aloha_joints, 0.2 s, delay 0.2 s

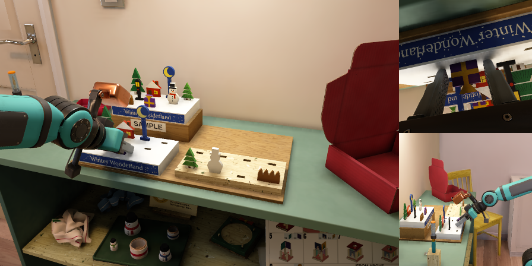R joints 29 -30 144 12 17 -14, 445 -196 58, 70 -31 -64, 41 91 0, 46. Camera -290 -325 454, 89 -9 -45, -10 -99 -1
[0.504, -0.530, 2.505, 0.206, 0.304, -0.252, 0.42]

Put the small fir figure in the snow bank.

[0.506, -0.559, 2.502, 0.192, 0.338, -0.238, 0.42]
